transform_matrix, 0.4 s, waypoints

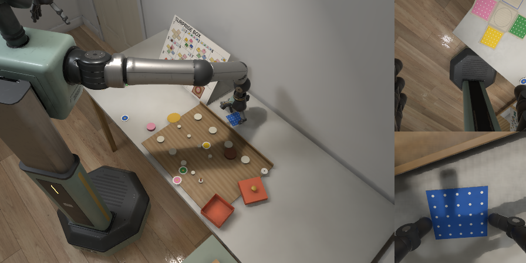R 389 -712 18, 0 1 -100, 76 65 1, 63, tips 0 -41 139, 23 102 130, 0 40 140, -23 102 129. L 449 183 396, 0 0 -100, 0 -100 0, 126, tips 0 76 145, 23 -74 147, 0 -74 147, -23 -74 147. Base. Camera -594 -731 1252, 56 12 -82, 23 -97 1
right matrix: -0.651 0.759 0.001 0.389 0.759 0.651 0.009 -0.712 0.006 0.006 -1.000 0.018; gripper: 0.063; thumb: 0.000 -0.041 0.139; index: 0.023 0.102 0.130; middle: 0.000 0.040 0.140; ring: -0.023 0.102 0.129
left matrix: 1.000 0.000 -0.003 0.449 0.000 -1.000 0.001 0.183 -0.003 -0.001 -1.000 0.396; gripper: 0.126; thumb: 0.000 0.076 0.145; index: 0.023 -0.074 0.147; middle: 0.000 -0.074 0.147; ring: -0.023 -0.074 0.147
base: 0.000 0.000 0.000

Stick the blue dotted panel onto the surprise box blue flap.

right matrix: -0.652 0.758 0.002 0.390 0.758 0.652 0.008 -0.711 0.005 0.007 -1.000 0.003; gripper: 0.062; thumb: 0.000 -0.041 0.138; ring: -0.023 0.103 0.129
left matrix: 1.000 0.000 -0.003 0.449 0.000 -1.000 -0.001 0.183 -0.003 0.001 -1.000 0.396
